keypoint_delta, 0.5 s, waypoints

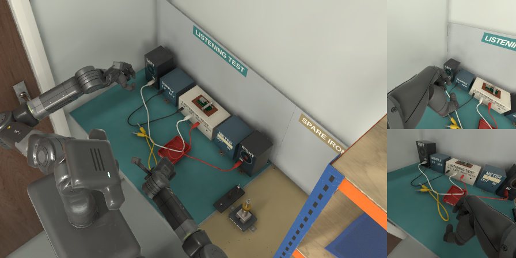R -71 1455 810, -37 88 29, 62 0 79, 18, tips 17 24 107, 17 70 108, 6 43 74, -10 40 66, -22 39 60. L -144 1247 1052, 65 76 4, 6 0 -100, 11, tips 18 -29 107, 17 -65 108, 6 -44 74, -10 -40 66, -21 -39 60. Base. Camera 2311, 4 82 57, 100 -5 0

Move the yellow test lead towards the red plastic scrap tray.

R470509528519510502536510499t500500501i500500500m500500501r500500500l501500501 L500501500500500496499500505t500501500i500500500m500500500r500500500l501500499 B500500500
